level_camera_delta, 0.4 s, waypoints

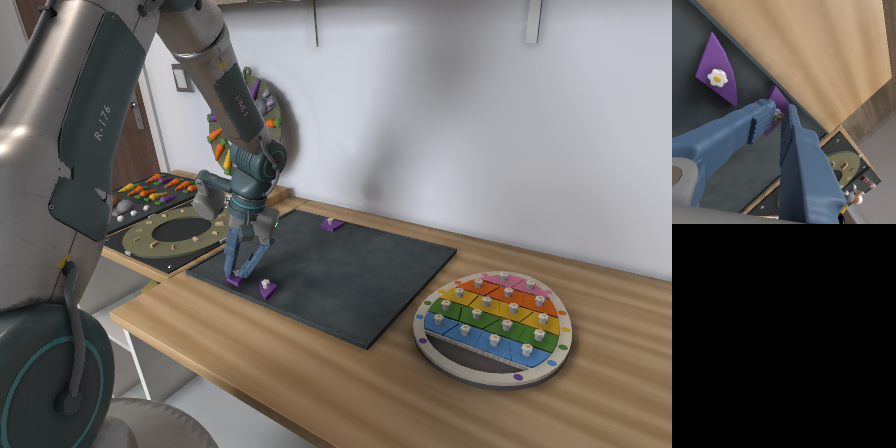R -236 459 777, -34 94 4, -93 -35 10, 13. Base. Camera 496, -3 43 90, 100 7 0

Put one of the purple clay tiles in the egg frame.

R625468422497552498495 B500500500
